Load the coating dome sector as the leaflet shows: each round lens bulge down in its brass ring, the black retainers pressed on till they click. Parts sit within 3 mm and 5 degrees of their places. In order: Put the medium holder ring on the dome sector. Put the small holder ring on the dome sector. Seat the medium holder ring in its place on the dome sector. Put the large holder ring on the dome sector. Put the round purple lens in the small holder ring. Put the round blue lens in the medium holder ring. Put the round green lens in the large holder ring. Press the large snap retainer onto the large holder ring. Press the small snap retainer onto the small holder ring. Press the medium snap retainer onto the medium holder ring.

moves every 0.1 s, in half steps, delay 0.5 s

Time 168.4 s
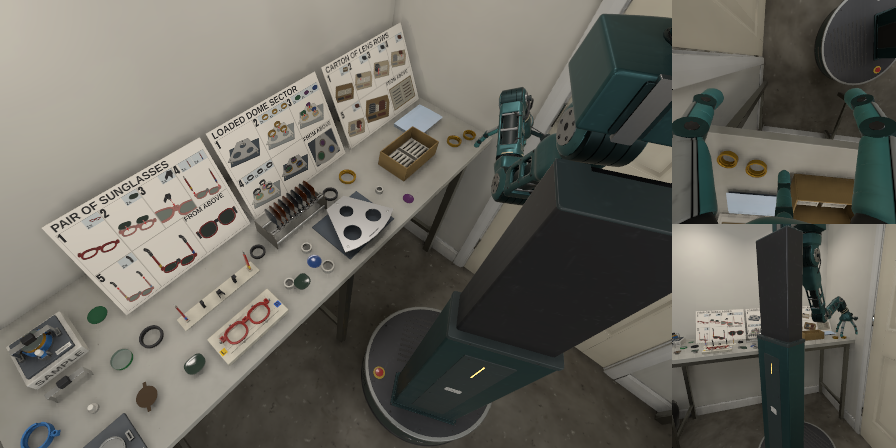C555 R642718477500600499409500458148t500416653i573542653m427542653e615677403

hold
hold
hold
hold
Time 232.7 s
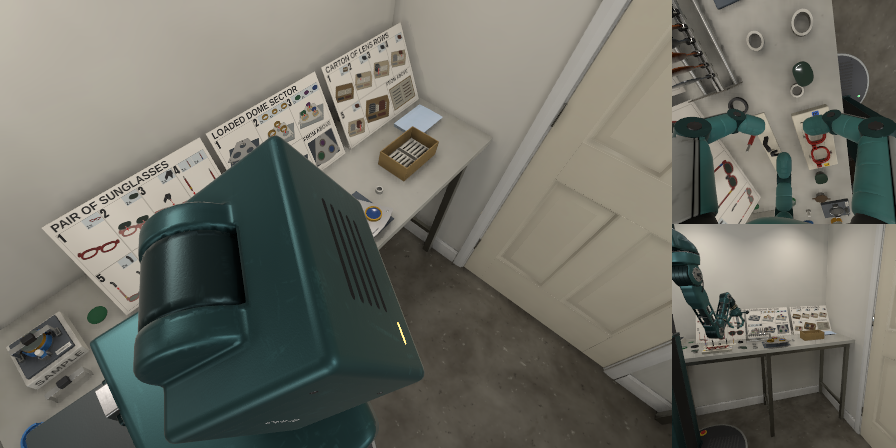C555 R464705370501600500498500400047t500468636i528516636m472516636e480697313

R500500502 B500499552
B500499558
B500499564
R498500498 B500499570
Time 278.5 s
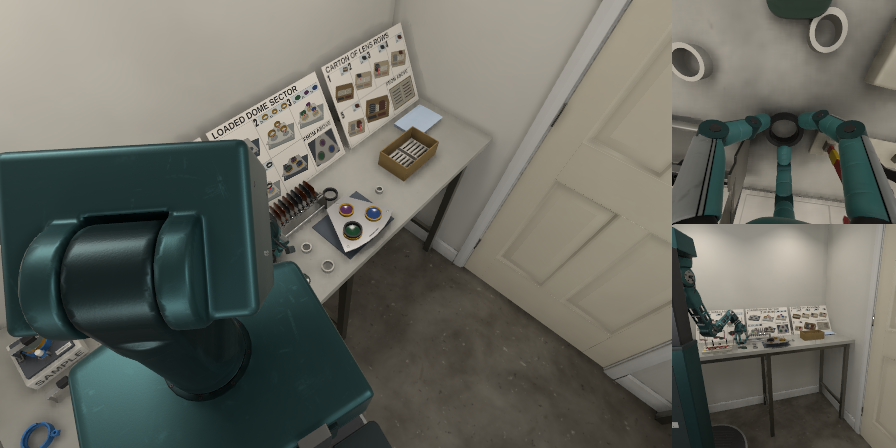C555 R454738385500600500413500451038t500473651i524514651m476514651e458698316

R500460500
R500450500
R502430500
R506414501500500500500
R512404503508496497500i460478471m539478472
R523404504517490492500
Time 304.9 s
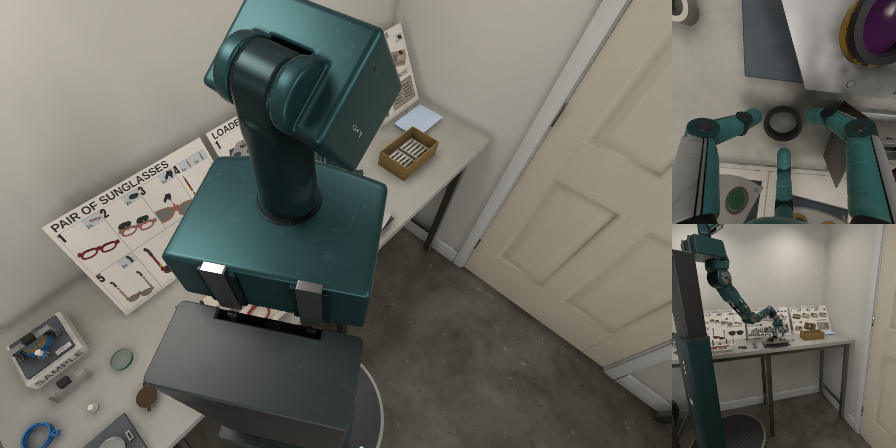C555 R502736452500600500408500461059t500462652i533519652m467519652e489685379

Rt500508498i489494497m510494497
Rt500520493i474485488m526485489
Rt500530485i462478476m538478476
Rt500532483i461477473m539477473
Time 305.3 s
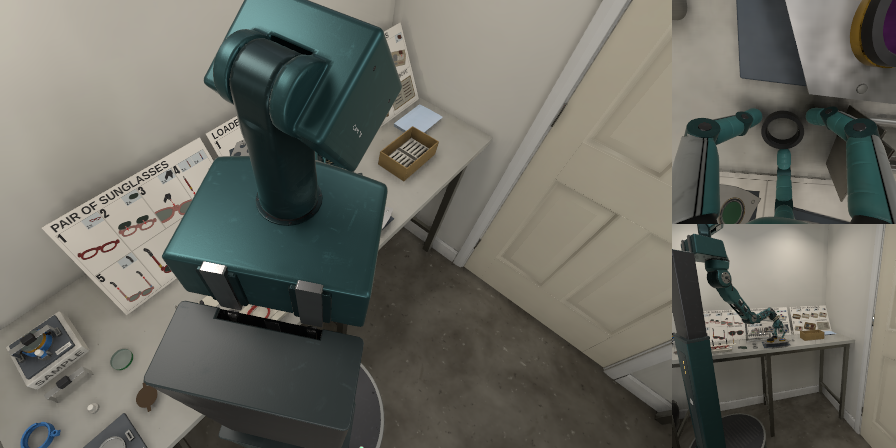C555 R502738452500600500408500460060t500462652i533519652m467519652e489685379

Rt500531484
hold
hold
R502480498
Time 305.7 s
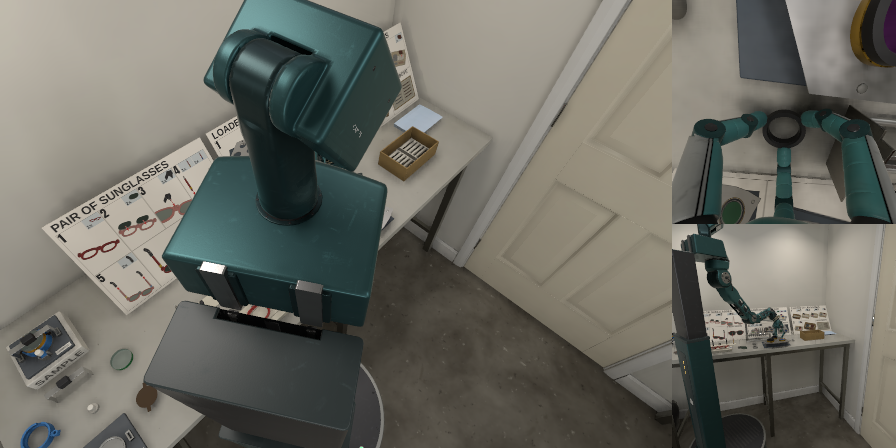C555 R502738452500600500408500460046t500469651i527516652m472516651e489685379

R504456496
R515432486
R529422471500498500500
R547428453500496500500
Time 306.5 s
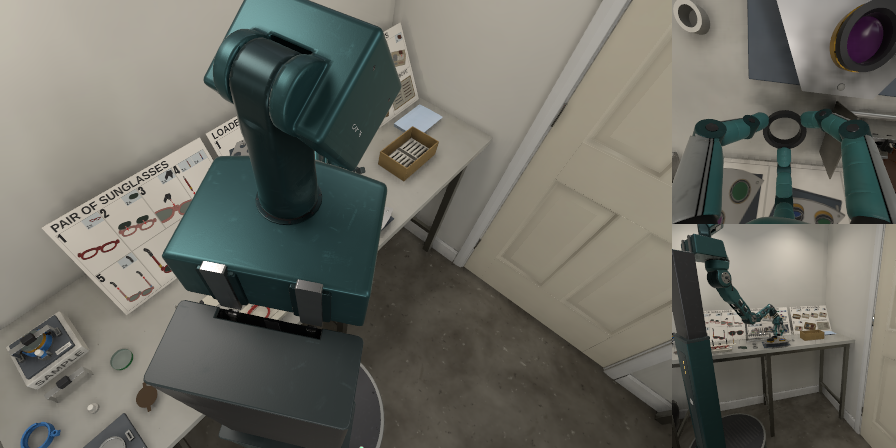C555 R504729450500600501408500460044t500471651i527515651m473516651e489685379

R578508423
R563518437
R543522455
R522516477
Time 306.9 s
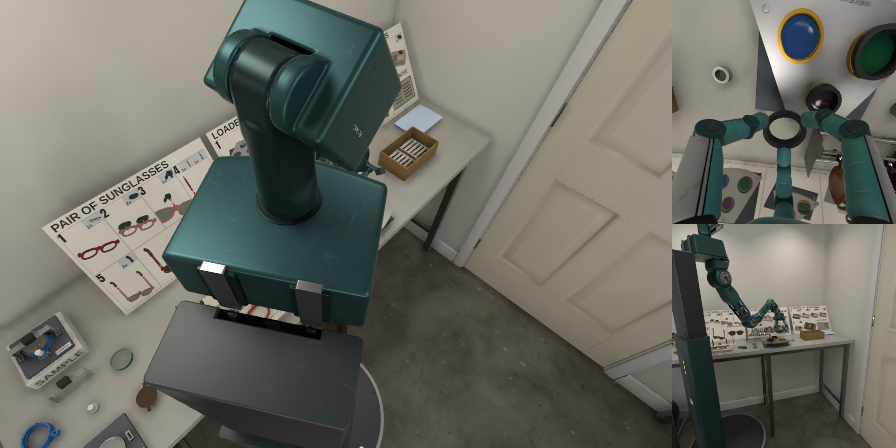C555 R517719437500600501410500456044t500471651i527515651m473516651e495690372

R507506493500500498500
hold
hold
R502510500
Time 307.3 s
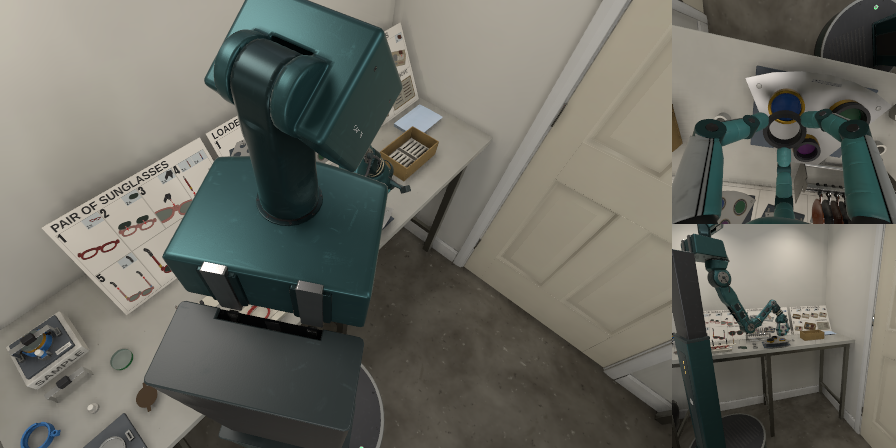C555 R531721423499600500411499454044t500471651i527515651m473516651e501696361

R504520502
R502524500
R500524500
R500522500
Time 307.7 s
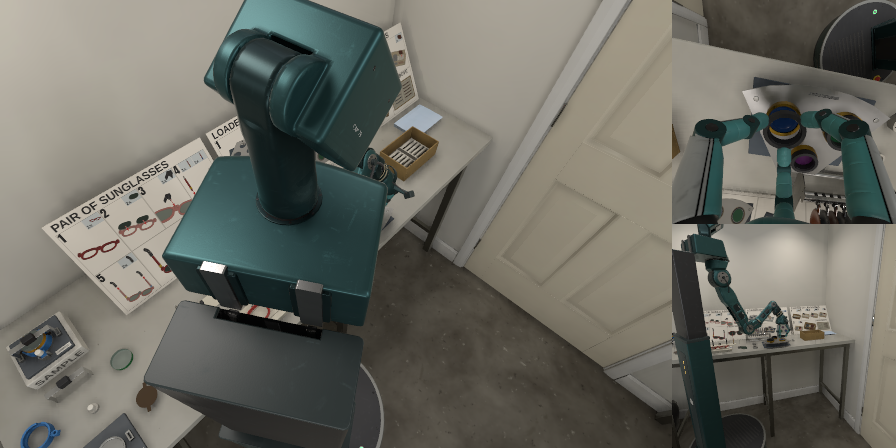C555 R533723421500600500411500454044t500471651i527515651m473516651e501698358

R500518500
R500520500
R500524500
R500528500
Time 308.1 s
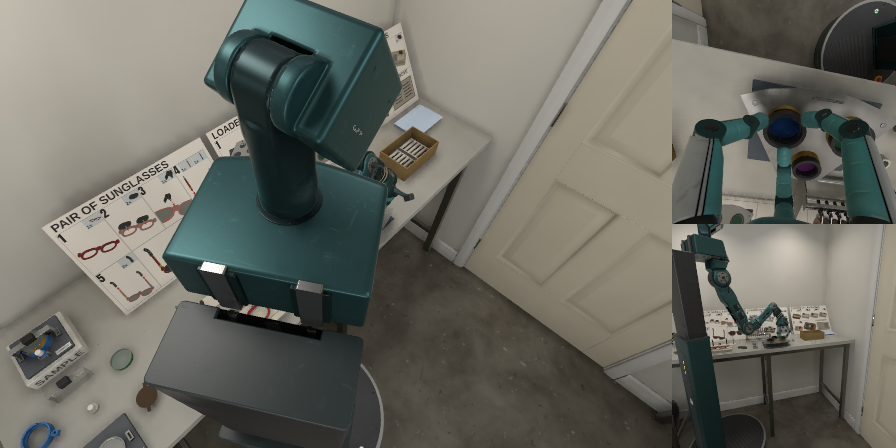C555 R534726421500600500411500454044t500471651i527515651m473516651e501698357

R500530500
R500530500m538478476
hold
hold
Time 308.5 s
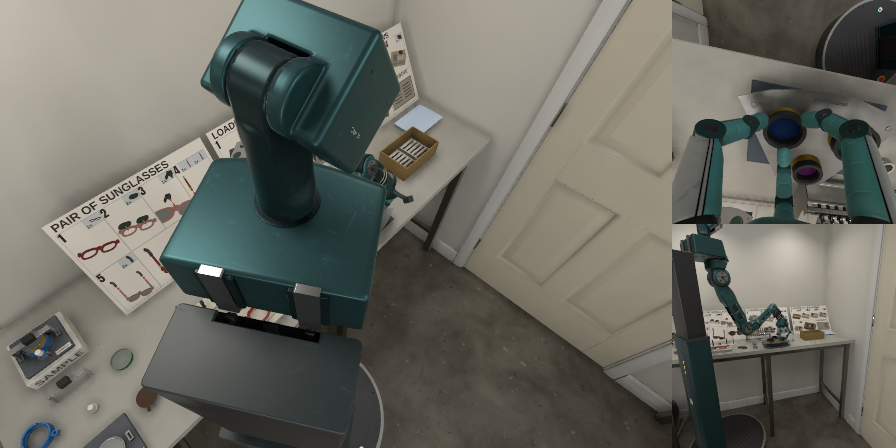C555 R533728421500600501411501454044t500471651i527515651m473515650e501699356

R500516500
R500504500
R500496500
R500490500
R498490500
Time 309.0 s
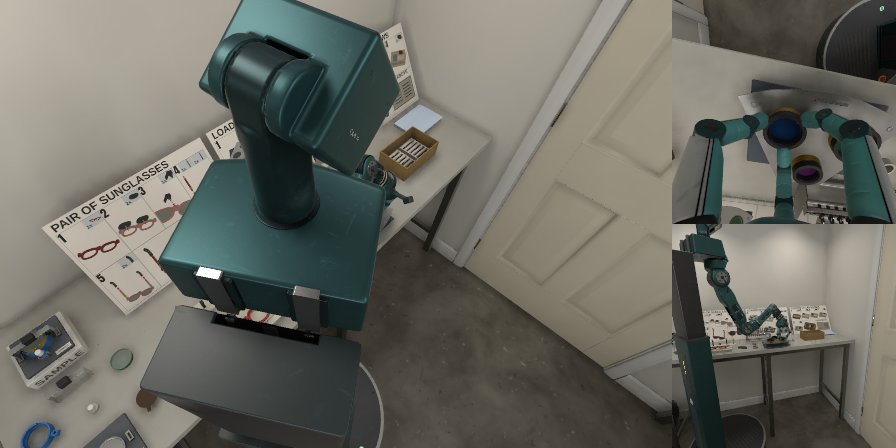C555 R533728421500600502411501454044t500471651i527515651m473515650e501699356

hold
hold
Rm539477474
R502498502
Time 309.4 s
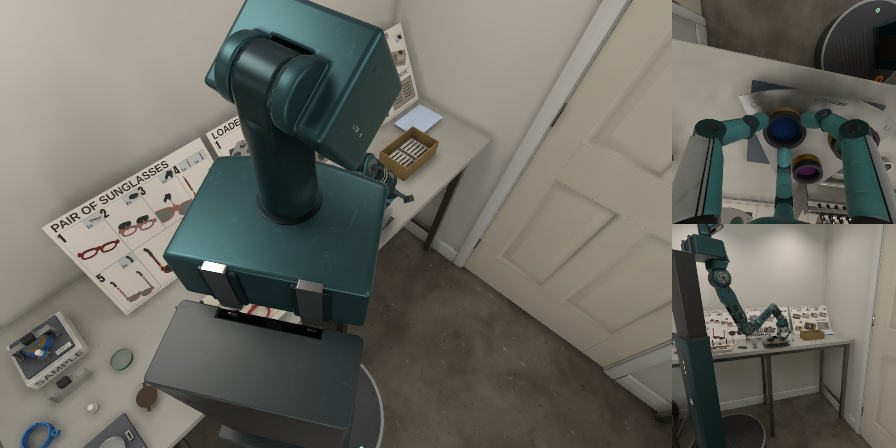C555 R534727421500600500411500454044t500471651i526515651m473516651e501699356

R502484500
R502472498
R500478498
R500492500
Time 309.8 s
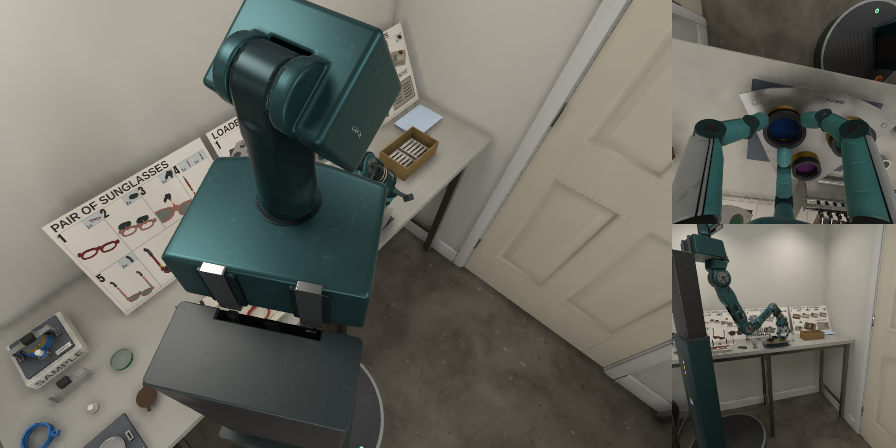C555 R533726421500600500411500454044t500471651i526515651m473516651e501698356

hold
hold
R498510502
R496520502
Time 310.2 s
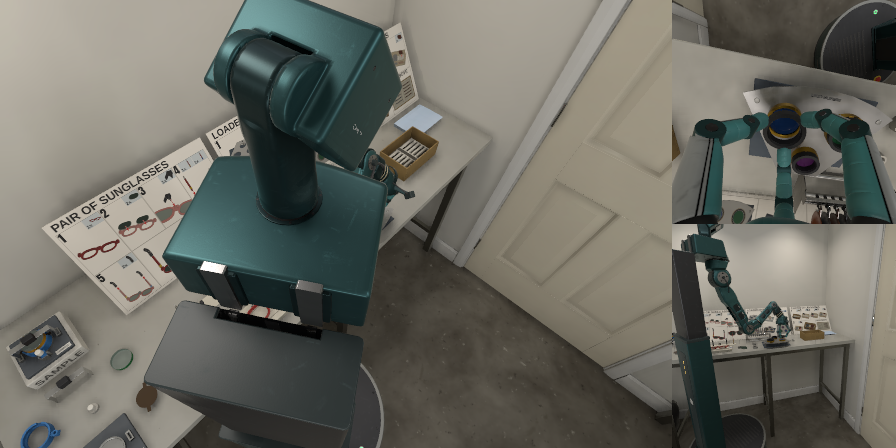C555 R534723421500600500411500454044t500471651i527515651m473516651e501698358

R496526500
R498526500
R500516500
Rt500523490i469482483m531482483
Rt500508497i489493496m512493496
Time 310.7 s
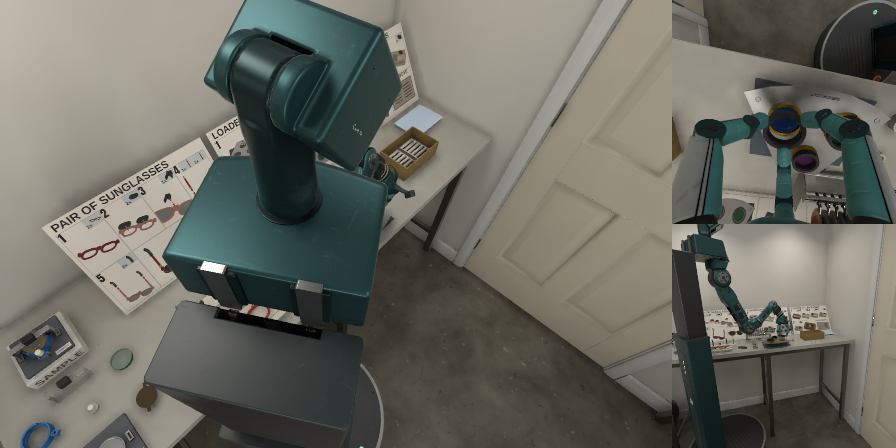C555 R534723421500600500411500454044t500471651i527515651m473516651e501698358

Rt500499500i500500501m500500501
Rt500499500i501500500m499500500
Rt500499500i501500500m499501500
Rt500499500i501501499m499501499
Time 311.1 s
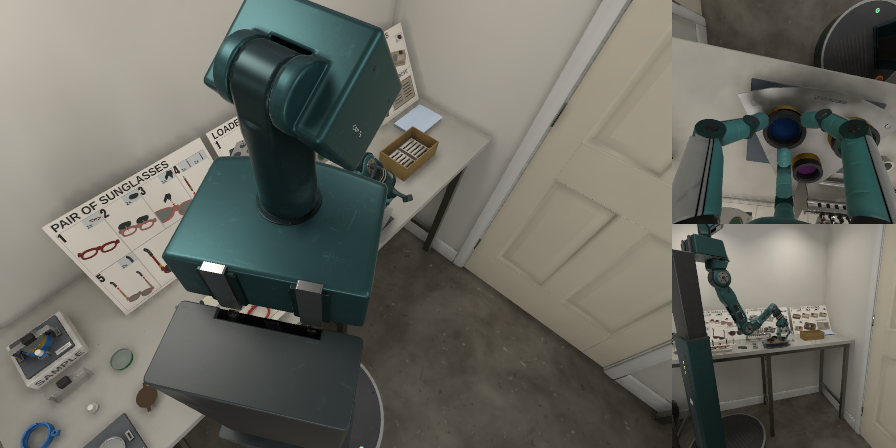C555 R533727421500600500411500454044t500471651i527515651m473516651e501698356

hold
Rt500499499
Rt500499500
R498494498
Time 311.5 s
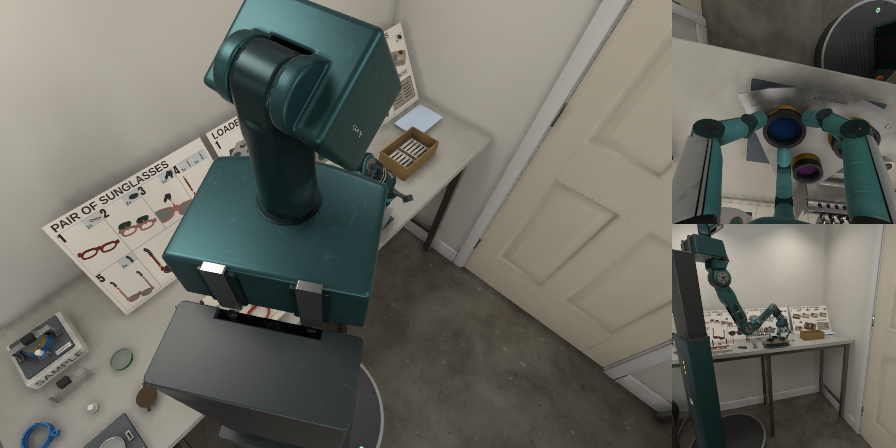C555 R533727421500600500411500454049t500468651i529517652m471517652e501698356

R498486496t500497502i502501501m498501502
R498480498t500501500i497498500m502499500
R500480500t500498501i501501501m499500501
R500488500
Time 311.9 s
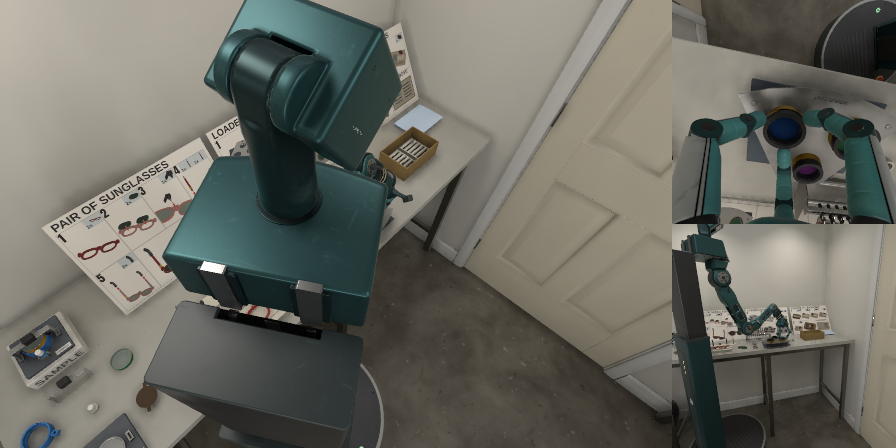C555 R533727421500600500411500454051t500467651i530517651m470517651e501698356

hold
hold
Rt500502500i498499500m502499500
Rt500505499i494496499m506497499
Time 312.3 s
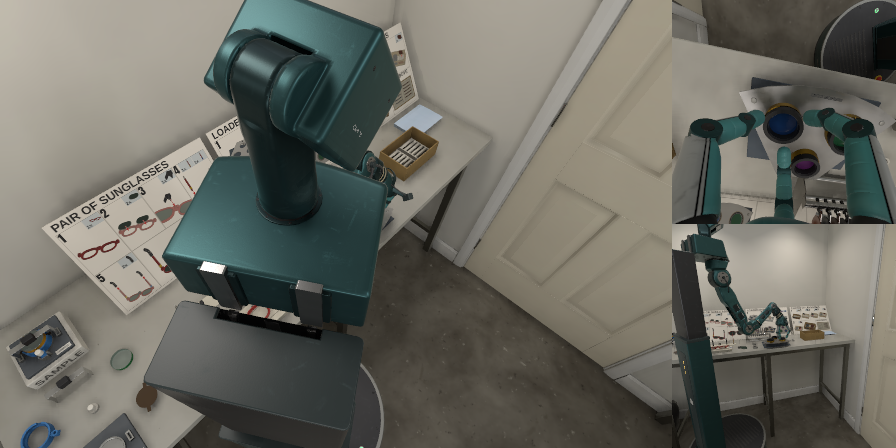C555 R533725421500600500411500454052t500466652i529517652m470517652e501698357

Rt500502500i499499500m501499500
Rt500506499i493496498m507496498
Rt500501501i499499501m501499501
Rt500504501i497498501m503498501
Rt500504501i498499501m502499501
Rt500505500i496498500m504498500
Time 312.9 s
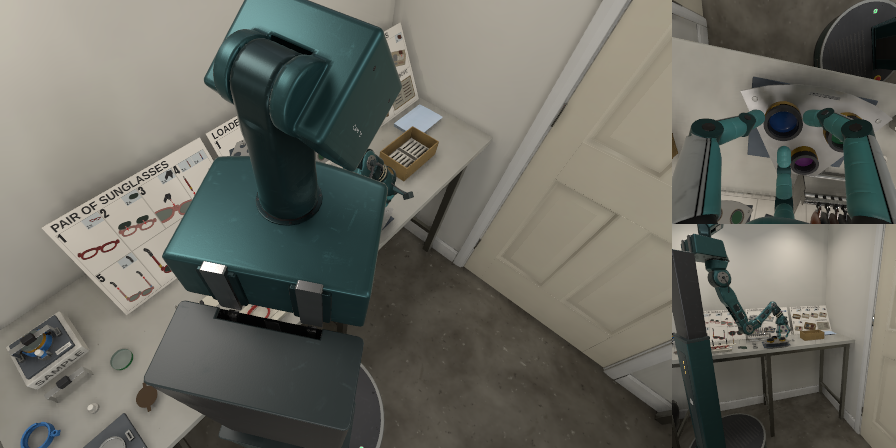C555 R533724421500600500411500454050t500466652i529517652m471517652e501698357

Rt500504499i495497499m504497499
Rt500512495i485491493m515491493
Rt500502499i498499499m502499499
R500502500t500507498i492496497m508495497
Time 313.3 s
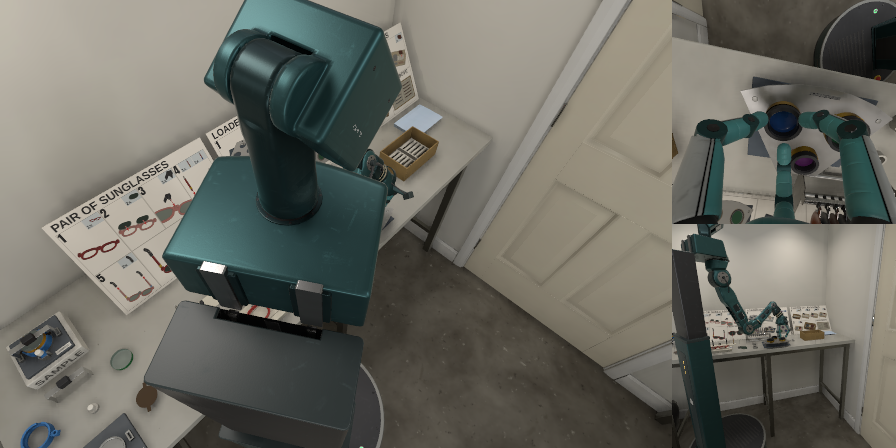C555 R533724421500600500411500454043t500470653i525515652m474515652e501698357

R500508500t500495503i507504504m494504504
R500512500t500496502
R500516500
R500518498
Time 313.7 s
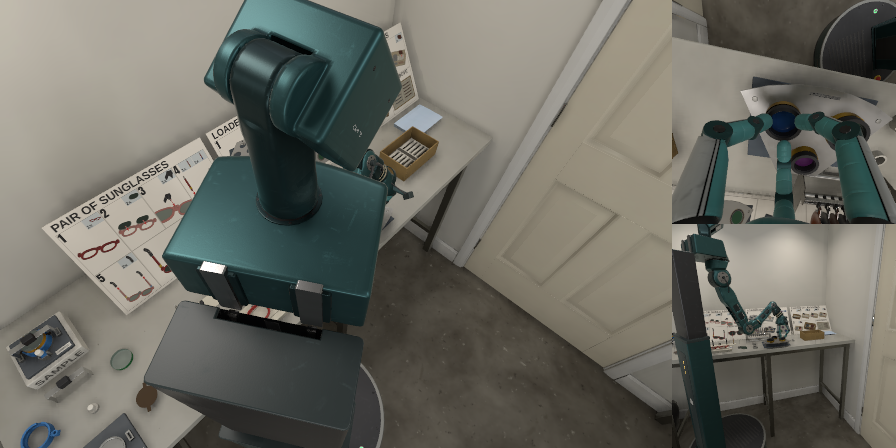C555 R533724421500600500411500454027t500477651i518510651m481511651e501698357

R498524498t500496501i504503501m496502501
R500526498t500495502i505503502m495503502
R500522498i506503502
R500512498t500494503i506504503m494503503
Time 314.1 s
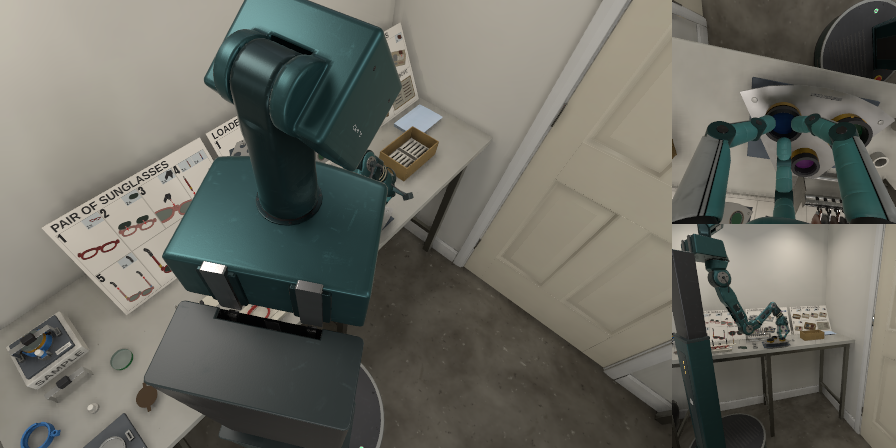C555 R533725421500600500411500454024t500479651i517510651m482510651e501698357

R500500498t500493503i507504504m494504503
R500494498i508504504m493504503
R498492498t500491502i509505503m491505502
R498492498t500492500i513508501m488507501
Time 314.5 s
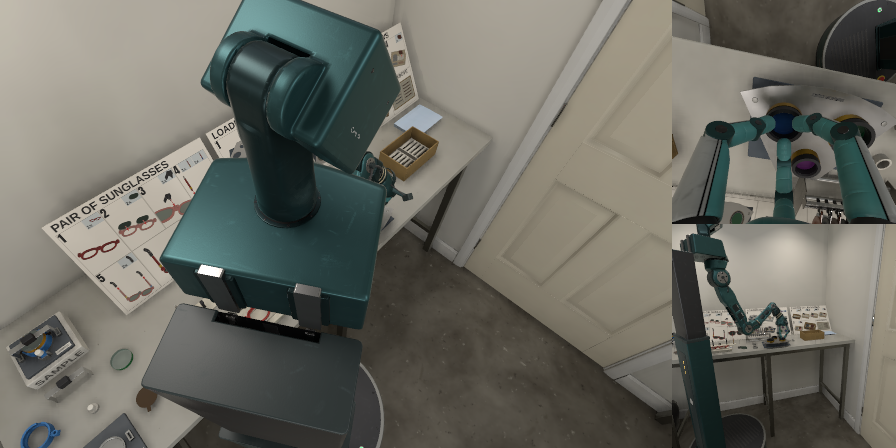C555 R533725421501600502411501454024t500479651i518510650m482510651e501698356

Rt500490499i512507499m490506499
Ri506504499m494503499
Ri501501499
hold
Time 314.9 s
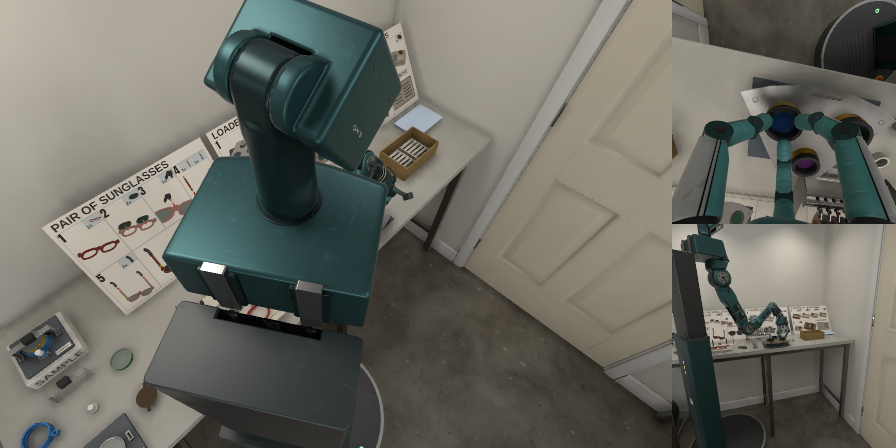C555 R533724421500600501411500454034t500474653i521512653m478513653e501698357

R500502500
R500510500
R500520500
R500522500
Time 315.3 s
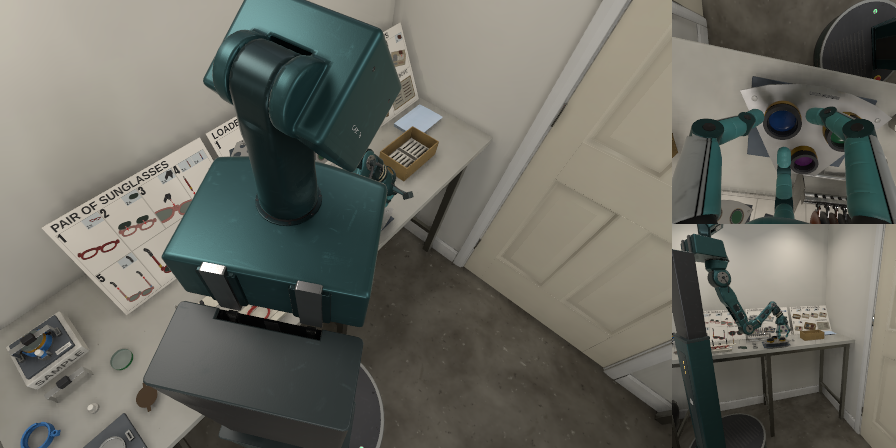C555 R533723421500600500411500454059t500463653i534520653m467519653e501698357

R500518498
hold
R500504500
hold
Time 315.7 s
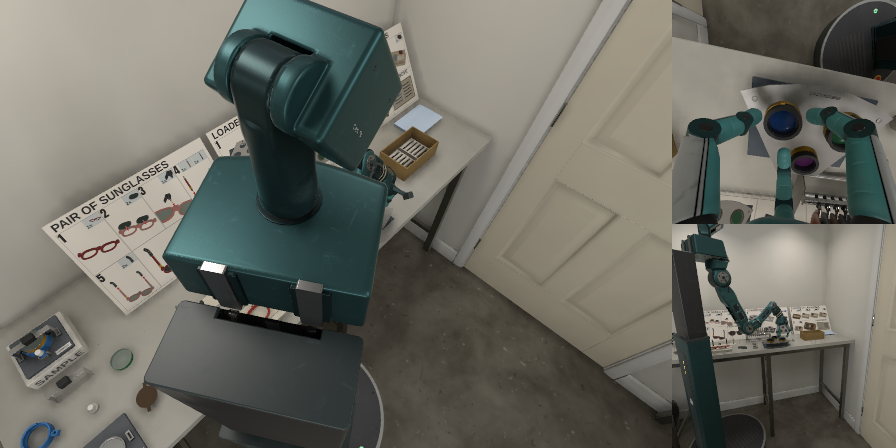C555 R533724421500600500411500454060t500462653i533519653m467519653e501698357

R500500500t500503499i496498499m504498499
Rt500507498i491495497m509495497
Rt500505500i495497500m505497500
Rt500503501i497498501m503498501
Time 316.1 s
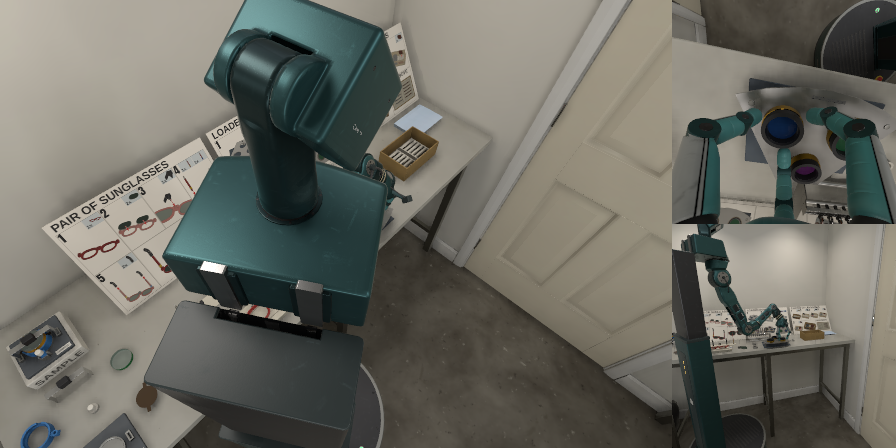C555 R533728421500600500411500454060t500462653i533519653m467519653e500699356

Rt500505499i493496498m507496498
Rt500519493i476486488m524486488
Rt500531485i463479476m537479476
Rt500532483i462478473m539478473
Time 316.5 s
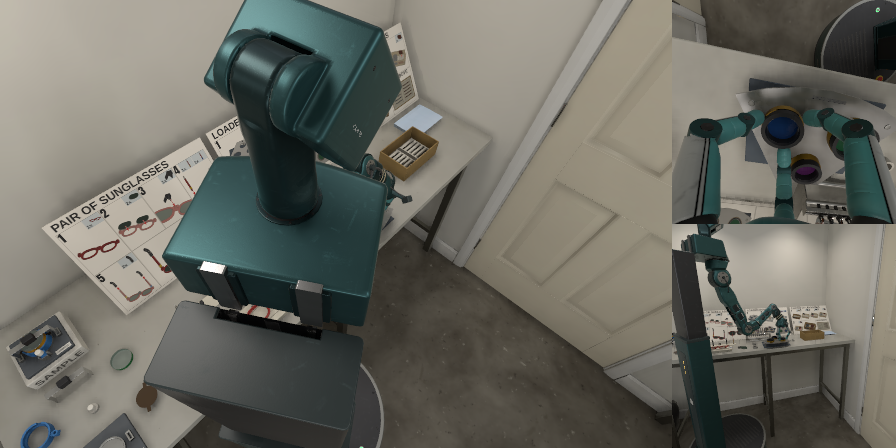C555 R533728421500600500411500454050t500466652i528516651m471516652e500699356

Rm538478474
hold
Ri462478474
hold
hold
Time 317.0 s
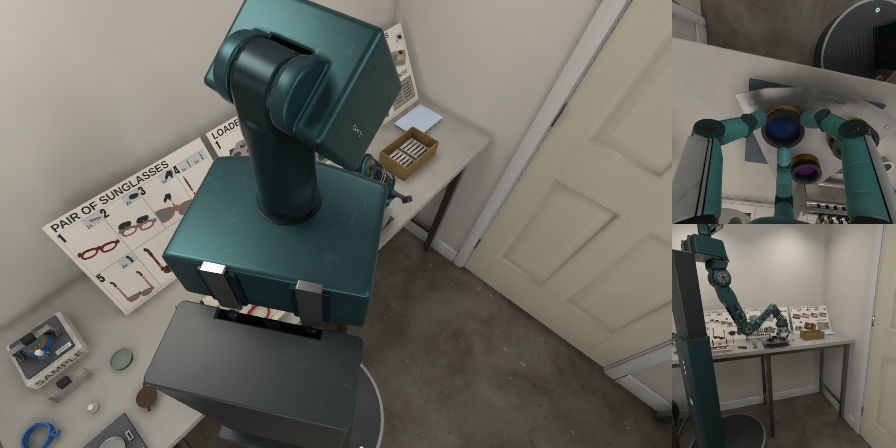C555 R533728421500600500411500454045t500468652i526515651m474515651e500699356

R500498500
R500494500
hold
R500494500
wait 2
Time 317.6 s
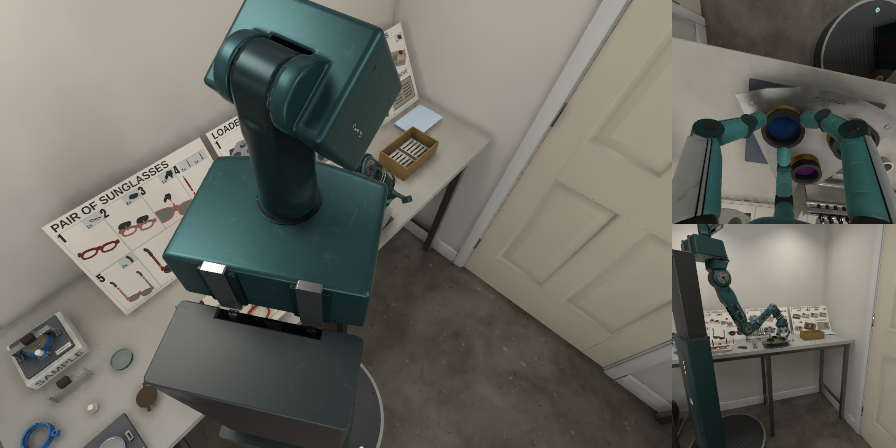C555 R533728421500600500411500454044t500468651i526515651m474515651e500699356

hold
R500502500
R500506500
R500506500
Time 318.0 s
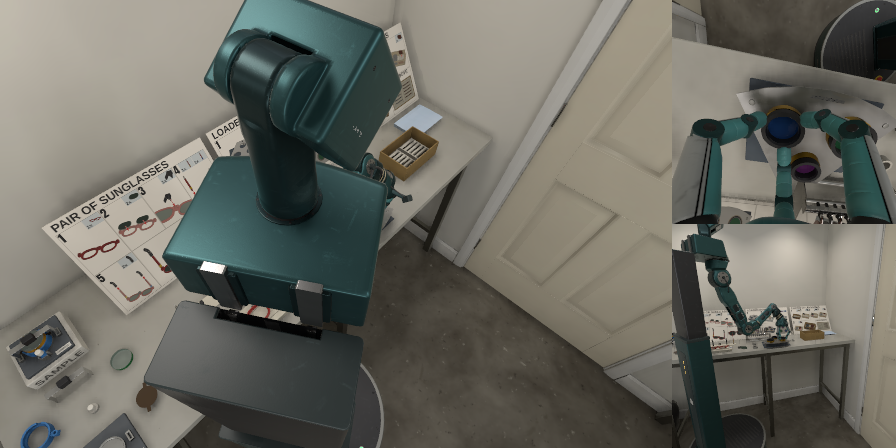C555 R533727421500600500411500454044t500468651i526515651m474515651e501699356

R500504500t500524489i470482482m530483483
R500502500t500509497i489493496m511494496
Rt500499500i500500501m500500501
Rt500499500i501501500m499500500
Rt500499500i501501500m499501500
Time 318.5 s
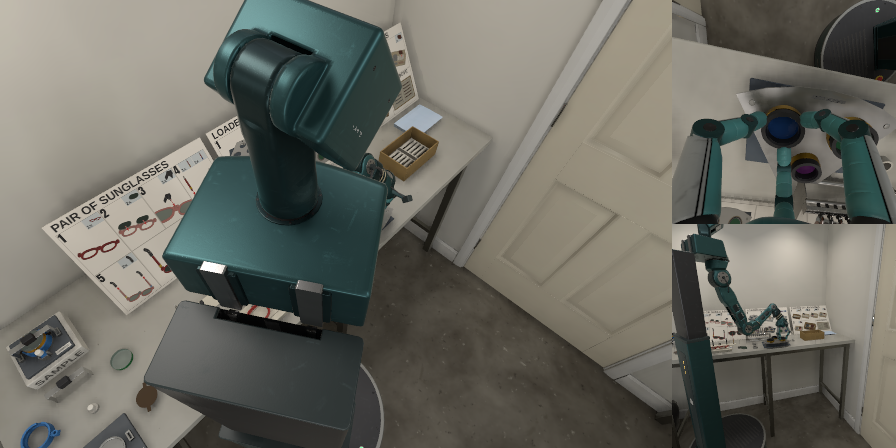C555 R533728421500600500411500454044t500468651i526515651m474515651e501699356

Rt500499499i501501499m499501499
Rt500496500i505503500m496503500
Rt500494501i506504500m494503500
Rt500496502i505503501m495503501
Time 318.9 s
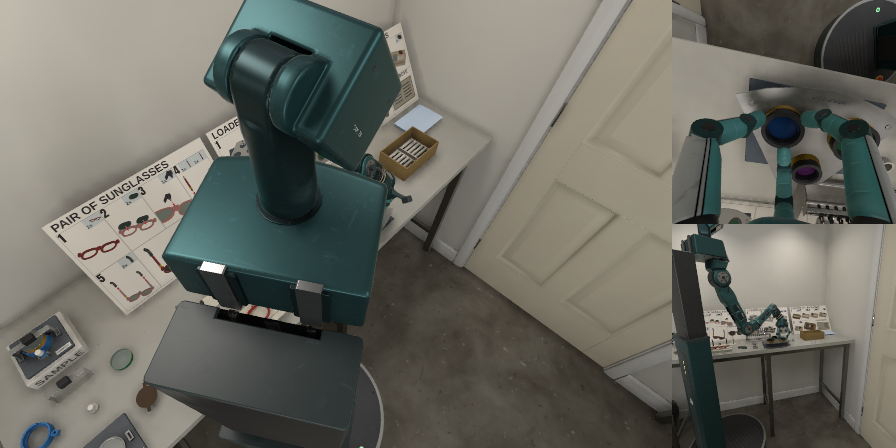C555 R533728421500600500411500454048t500466651i527516652m472516652e500699356

Rt500498501
hold
hold
R500484500t500499500i501501500m499501500
R500464500t500497500i502501500m497501500
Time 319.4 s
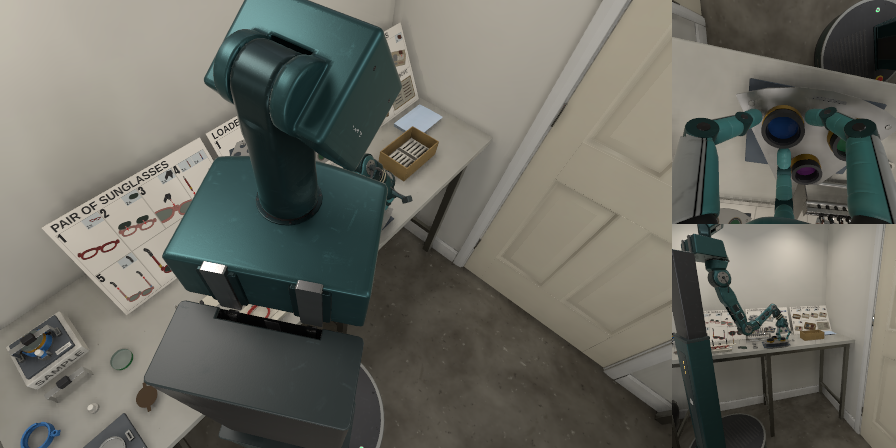C555 R533728421500600500411500454059t500461652i533519652m468519652e500699356

R500444500t500495500i504502500m495503500
R500434498t500498500i502501500m498501500
R497424494t500494500i506503500m494503500
R494424487t500497500i503502500m498501500
R489428475504498496500t500493500i507504500m493504500
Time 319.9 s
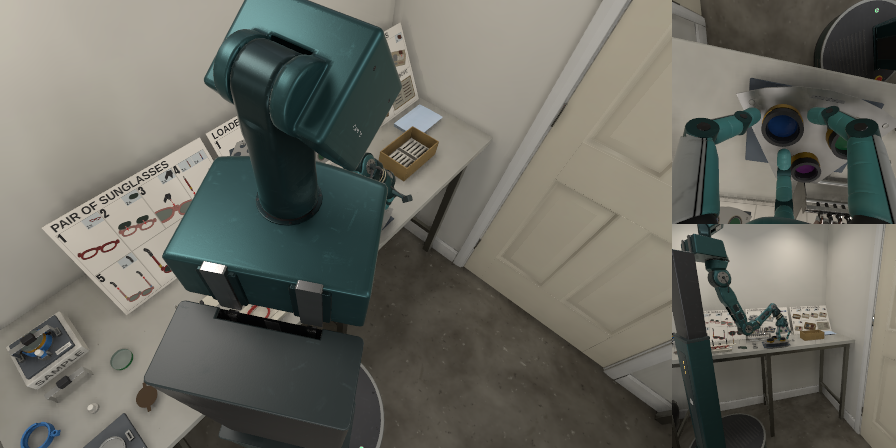C555 R533726421500600500411500454064t500460652i535520652m465520652e501699356

R486434467507496491500t500498500i502501500m498501500
R482448462511496487500t500493500i506503500m494504500
R482462464511496487500t500492500i507504500m493504500
R489482475507496491500
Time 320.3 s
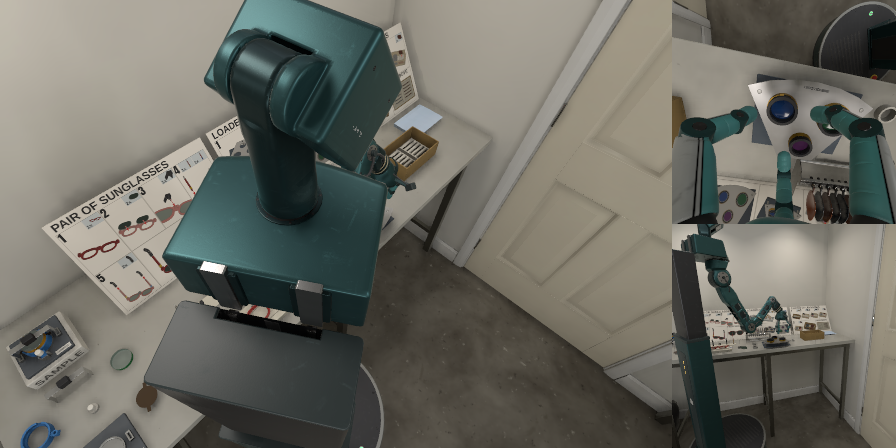C555 R532712420500600501411500454074t500454652i539523652m461523652e502696361

hold
hold
hold
hold
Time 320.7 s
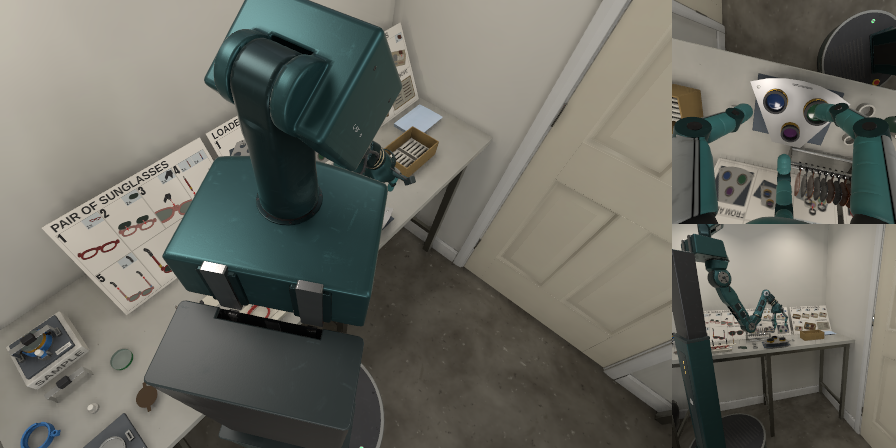C555 R530699414507599507412510453086t500448653i544525653m456526652e501695362

hold
hold
hold
hold
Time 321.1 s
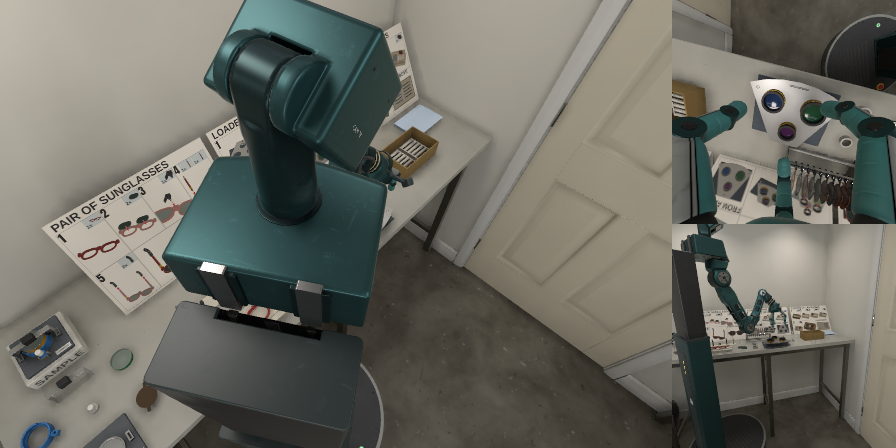C555 R529698412510599509413513452097t500443652i549528653m451528652e499697360

hold
hold
hold
hold
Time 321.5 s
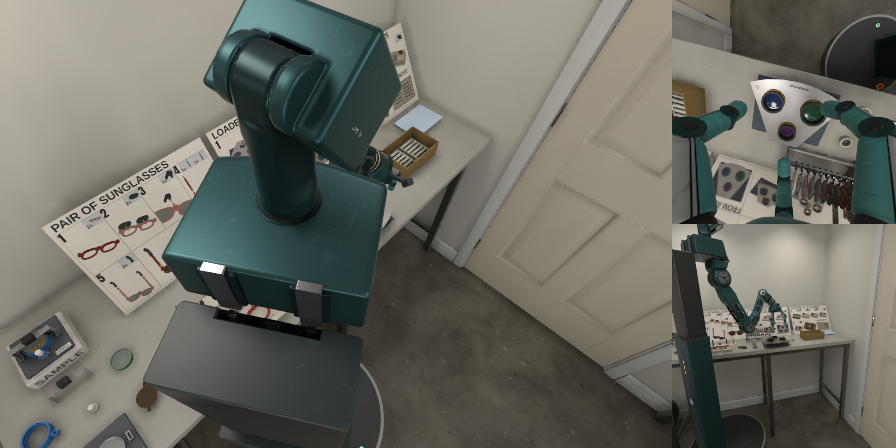C555 R529698411510599509413513452097t500443652i549528653m451528652e500697360

hold
hold
hold
hold
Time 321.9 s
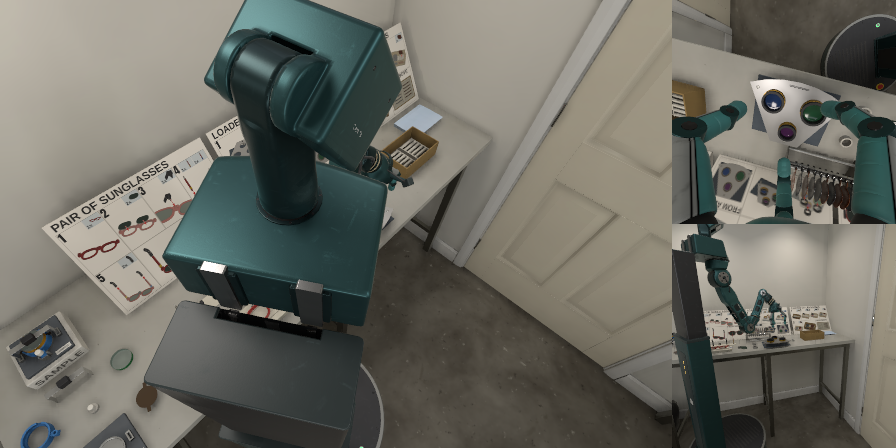C555 R529698412510599509413513452097t500443652i549528653m451528652e500697360

hold
hold
hold
hold
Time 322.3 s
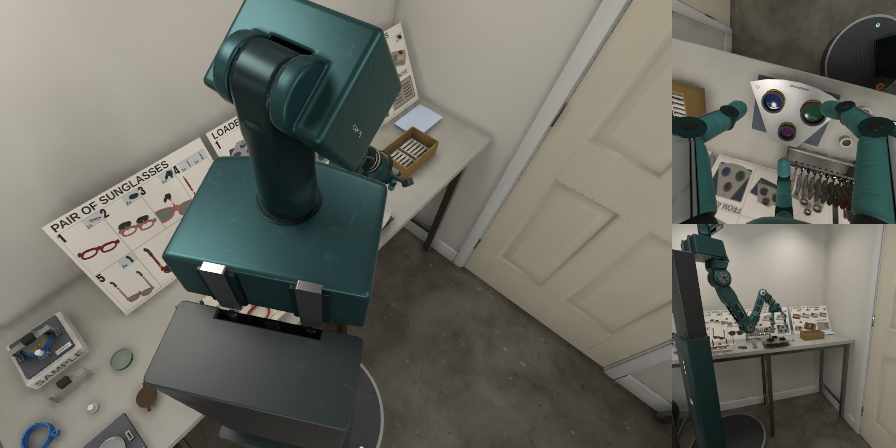C555 R529698412510599509413513452097t500443652i549528653m451528652e500697360

done
